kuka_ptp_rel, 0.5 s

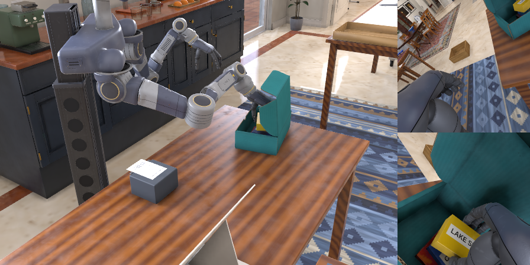R joints 12 76 -80 72 37 -80 69, 624 -41 838, 5 -1 -100, 98 -17 5, 50, tips 15 14 124, 21 79 125, 4 79 125, -12 79 122, -27 79 110. L joints 75 48 -37 109 63 -101 -16, 420 381 921, 10 -3 -99, -96 26 -10, 93, tips 15 7 124, 22 -101 125, 4 -101 125, -12 -100 122, -28 -100 105. Torso joints 461. Base. Camera 319 -1532 1596, 2 88 -48, 100 -4 -3

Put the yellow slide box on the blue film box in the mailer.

R: PTP_REL {A1 -0.57, A2 -1.29, A3 -0.57, A4 -2.68, A5 1.16, A6 1.66, A7 -1.08}
R: GRIP(35.6)
L: GRIP(92.9)
